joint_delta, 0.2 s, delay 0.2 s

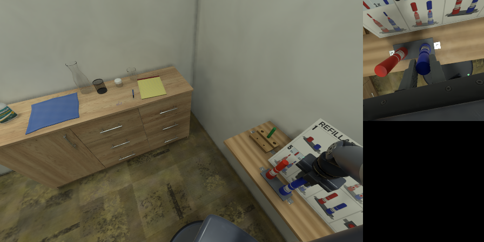R joints 8 22 107 -3 43 -163, 441 -63 159, 14 -6 -99, -40 -92 0, 24. Torso joints 549. Base. Camera 4 199 732, 54 38 -75, 58 -81 0

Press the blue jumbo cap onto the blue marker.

R500509504499487501477 B500500500
